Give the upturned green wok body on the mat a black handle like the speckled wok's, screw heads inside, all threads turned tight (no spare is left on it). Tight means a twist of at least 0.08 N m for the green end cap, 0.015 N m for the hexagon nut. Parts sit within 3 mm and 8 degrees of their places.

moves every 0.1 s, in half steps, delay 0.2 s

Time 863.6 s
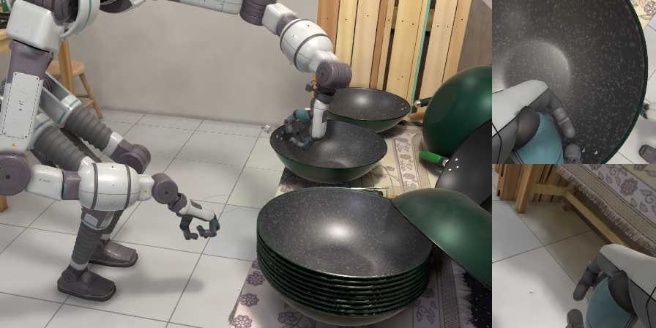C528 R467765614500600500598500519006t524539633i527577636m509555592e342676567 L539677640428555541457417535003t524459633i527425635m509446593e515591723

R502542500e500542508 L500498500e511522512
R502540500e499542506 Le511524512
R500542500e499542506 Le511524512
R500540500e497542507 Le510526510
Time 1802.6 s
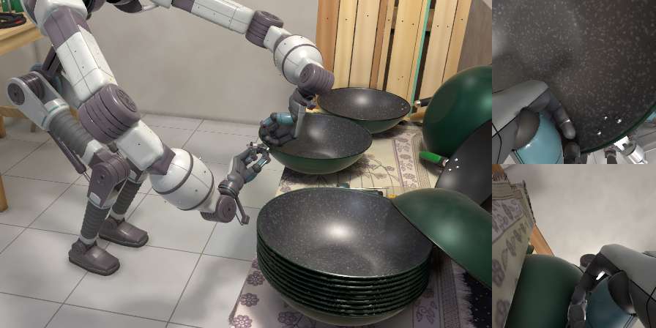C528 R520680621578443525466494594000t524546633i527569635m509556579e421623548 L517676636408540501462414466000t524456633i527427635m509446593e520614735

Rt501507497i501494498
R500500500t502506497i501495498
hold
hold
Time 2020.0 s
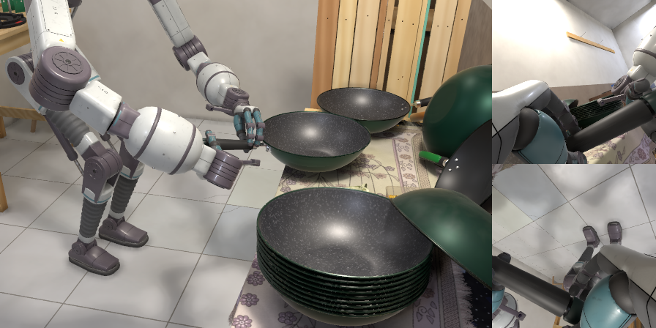C528 R474669605489471595472593525048t521523653i530592655m506592655e392598540 L507675618510561422460574553023t522463653i530420655m506420654e448648777

R491498498489534508500
R492498500489534508500
R492498500491534508500
R492498500491532508500
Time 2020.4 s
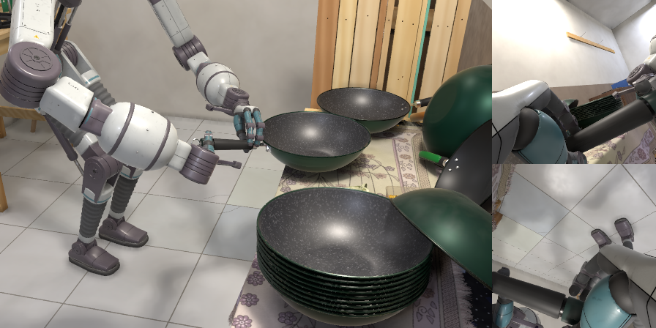C528 R474669605512478597472593524048t521523653i530592655m506592655e377594534 L507675618510561422460575553023t522463653i530420655m506420654e447648777

R492498500489532508500e447468480
R492498502489534508500
R492498502490534510500
R492500502490532510500
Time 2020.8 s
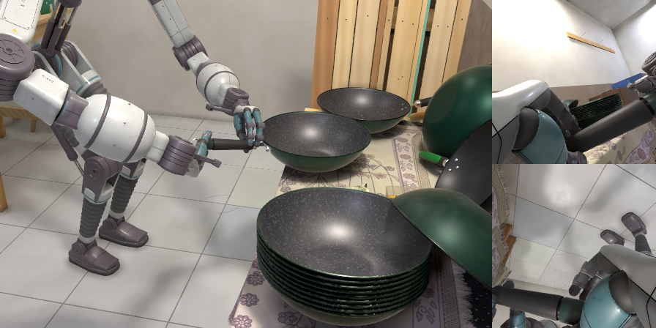C528 R473669605540487591473593525048t521523653i530592655m506592655e365588530 L507675618510561422460575553023t522463653i530420655m506420654e448648777

R492500502489532508500
R494498501489532508500
R494498501491532508500
R493498504491532508500
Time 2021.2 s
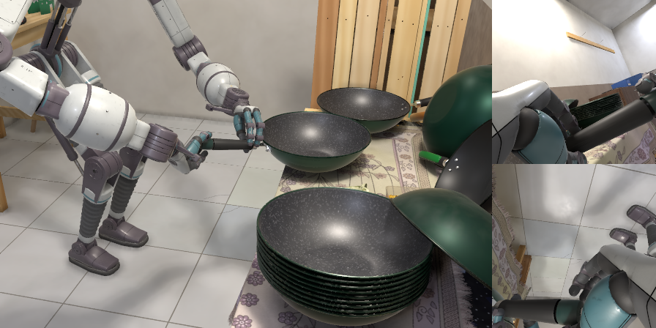C528 R473669604558496581472593524048t521523653i530592655m506592655e356582528 L507675618510561422460575553023t522463653i530420655m506420654e448648777

R493498504490534510500
R495498503490534510500e496460489
R496500503489532508500
R496500503491526508500
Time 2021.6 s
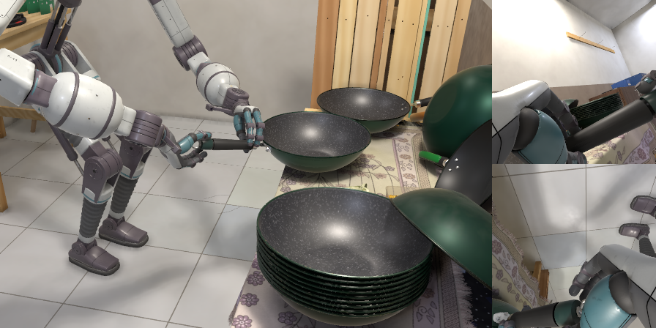C528 R473669604578507562473593525048t521523653i530592655m506592655e352575526 L507675618510561422460575553023t522463653i530420655m506420654e448648777

R498500500493518505500
R498500500496512503500e519476494
R498500500497510505500e508490498
R496502501497512505500
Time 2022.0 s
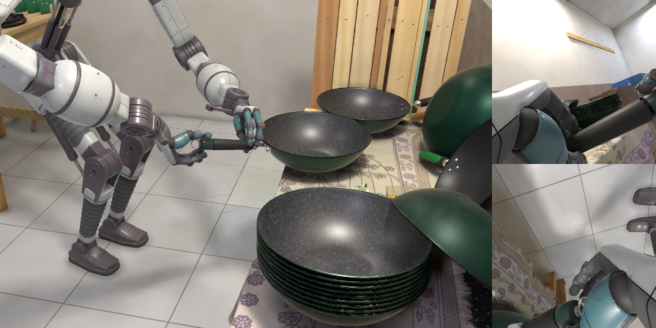C528 R472669604585511551473593525048t521523653i530592655m506592655e356568524 L507675618510561422460575553023t522463653i530420655m506420654e448648777

R500500500496512503500e498502500
R499498504497512505500
R500498502495516505500t501501500
R498500500495518503500
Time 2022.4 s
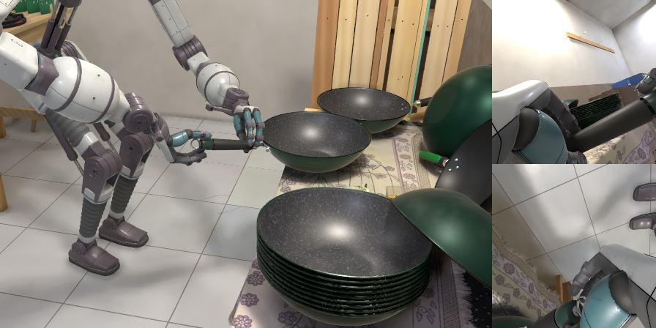C528 R472669605589515543472593525048t521523653i530592655m506592655e355569525 L507675618510561422460574553023t522463653i530420655m506420654e447648777

R500500498495518503500e475530509
R500498498496512503500
hold
Rt500501500
